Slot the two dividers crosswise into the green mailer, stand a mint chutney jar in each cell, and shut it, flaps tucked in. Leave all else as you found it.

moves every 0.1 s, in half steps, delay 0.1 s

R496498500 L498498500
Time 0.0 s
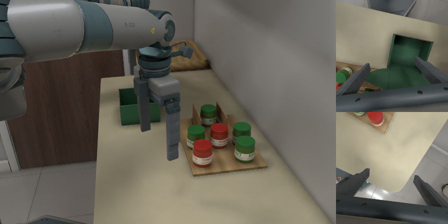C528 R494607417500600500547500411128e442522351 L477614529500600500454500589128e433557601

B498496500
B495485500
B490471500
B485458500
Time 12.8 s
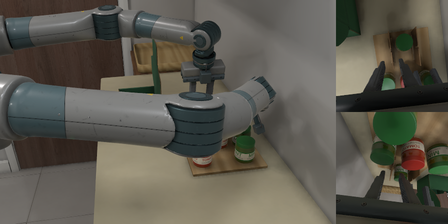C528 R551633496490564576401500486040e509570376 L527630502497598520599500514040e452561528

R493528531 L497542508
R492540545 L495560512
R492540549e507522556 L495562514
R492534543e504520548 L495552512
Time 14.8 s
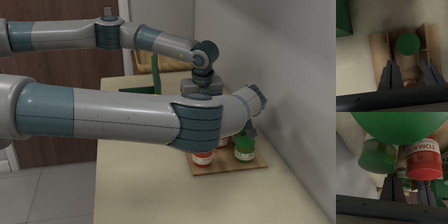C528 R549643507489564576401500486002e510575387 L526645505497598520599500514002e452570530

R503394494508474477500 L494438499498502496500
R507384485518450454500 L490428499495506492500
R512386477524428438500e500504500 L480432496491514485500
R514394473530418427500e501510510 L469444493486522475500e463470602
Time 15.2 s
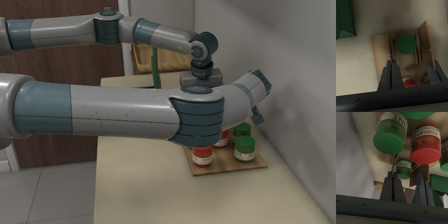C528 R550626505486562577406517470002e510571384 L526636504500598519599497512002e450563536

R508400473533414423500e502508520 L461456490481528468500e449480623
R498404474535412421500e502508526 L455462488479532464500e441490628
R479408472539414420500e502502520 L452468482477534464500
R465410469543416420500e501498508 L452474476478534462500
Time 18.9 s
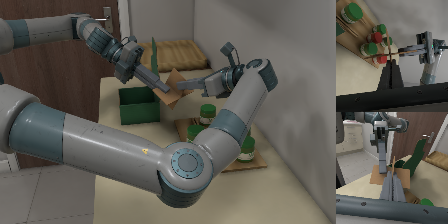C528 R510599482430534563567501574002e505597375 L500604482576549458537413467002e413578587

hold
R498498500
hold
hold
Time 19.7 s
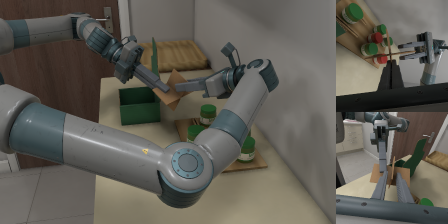C528 R510599482431535563568500574024e505597375 L499605482576549458537413466002e412577588

R570484470474522496500 L410526550525520506500e432448548
R583498488451540494528e508462497 L384526551543536512500e430398549
R590514518433558492500e518416504 L371524558558546519500e431358538
R588532542429570490517 L368524572564548524500e432348526
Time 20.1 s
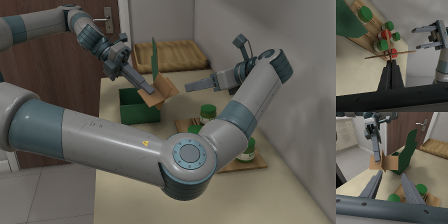C528 R524599479444551566581514558055e507589374 L482610491567561458533425444002e400565596

R581546573431578488500 L376526596569542528500e433354518
R567560594437582488500 L388526621569536530500e434374508
R546568610444586485500 L410528639567530532500e442402505
R527572616452590482500 L433530651563526534500e458432500
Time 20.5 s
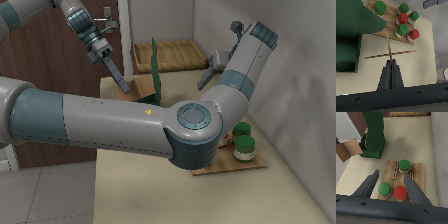C528 R536608493478578558597522507071e510575382 L463614509547584474526458413002e388543599

R508572614460590480500 L462534652555524535500e474456498
R496570609466586479500 L488536650549522534500e493474495
R489560595474576480500 L506536632539520529500e507488493
R487548578478562482500 L516532611530516523500e517496492
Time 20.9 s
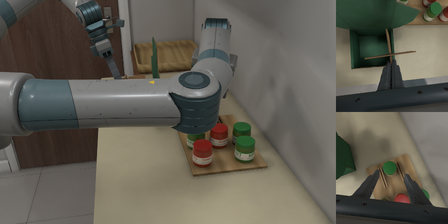C528 R537620512513590541589507455071e511568401 L459621535527596495519490402002e384538599

R490530549487542487500e492496589 L513520575522510516500
Re495506551 L507508537e514502495
Le508500497
hold
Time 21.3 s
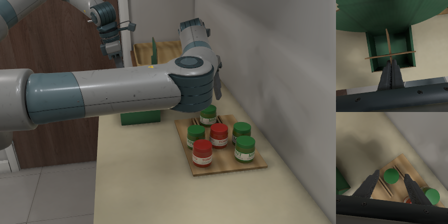C528 R536624518525591532580499440071e510568412 L461624544520598503514500401002e386537598

L500498498
hold
hold
L500498498
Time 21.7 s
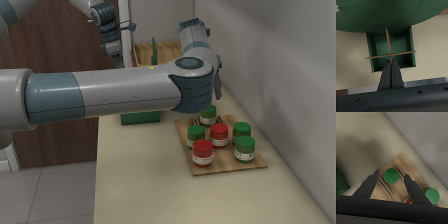C528 R536624518525591532580500440071e510568412 L461624545520598503515500401002e386537598

R500500498 L502498496
hold
hold
hold
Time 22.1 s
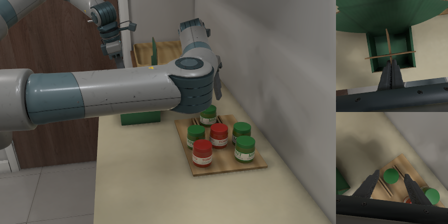C528 R536625518525591532580500440071e510568412 L462624544520598503515500401002e387537598

hold
R498506496 L512506501500502498500
R498516496 L522516502
R500528496 L522532502
R500536498 L512546499
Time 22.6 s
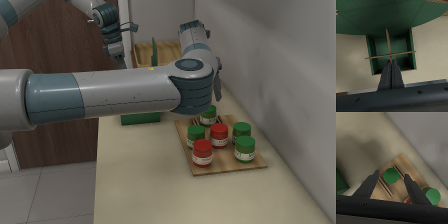C528 R536627518525591532580500440071e510569411 L465626545521598503514500401002e389539597

R500538498 L502558498
R498536498 L496566496e516534503
R498532498 L492568497
R498532498 L492564497
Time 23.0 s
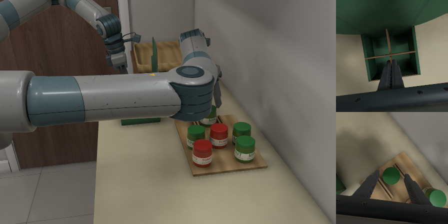C528 R536634518525591532580500440071e510573411 L465637545521598503514500401002e391545598

R498528498 L494554499
R498522498 L496544498
R498514498 L498530498
R498510498 L498520498
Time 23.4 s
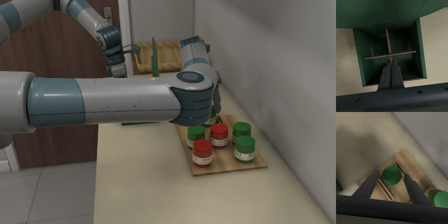C528 R536638518525591532580500440071e510576411 L464646545521598503514500401002e393550598

hold
hold
hold
R500498498500500502460 L498500498500500500522
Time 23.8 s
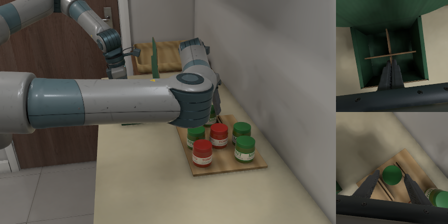C528 R536639518525591532580500440071e510576411 L464647545521598503514500401002e393551598

R500498498500500502460
R498498498500500500460 L500500498
R498498498500500500490
R498498498500500500490
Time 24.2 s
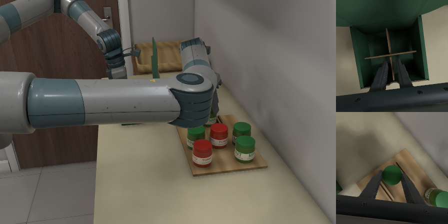C528 R536639518524591532580500440054e509576411 L464647545521598503514500401024e393551598

R498498498500500500490
hold
L498498498
hold
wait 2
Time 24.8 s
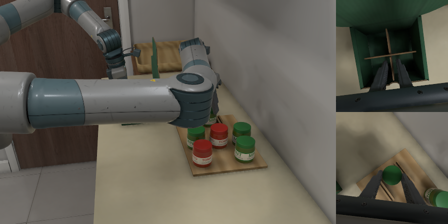C528 R536639518525591532580500440054e510576411 L464647544521598503514500401024e393551598

hold
hold
hold
L498498496
R498496496
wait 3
R498462496 L498478498
R493426493e502462498 L498456498
R471390472e508440477 L498428502500502500500
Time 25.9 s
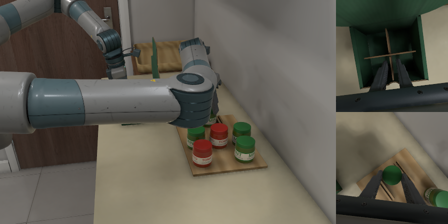C528 R536637517524592532580500440054e510574411 L464646544521598503514500401024e392549598

R443380449500502500500e508434455 L499410510500506500500e478450498
R417384429500504500500 L499406528498516502500
R397392427500504500500 L504402546498528504511
R376416437500504500500e500450458 L506412562497536506500
